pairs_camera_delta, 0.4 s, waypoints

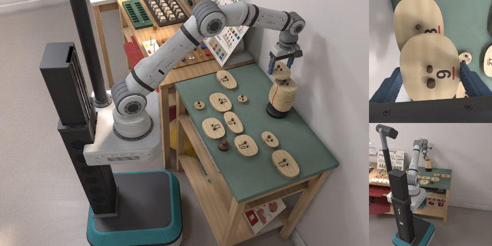R 410 -233 1446, -2 65 76, -93 27 -25, 80. Base. Camera 1156, 1 -65 -76

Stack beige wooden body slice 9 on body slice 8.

position x=+30 y=+40 z=-18 rotation rx=-0.1 ry=+0.2 rz=-0.1 grip=-11 | base forward=+0 left=+0 turn_left=+0.1
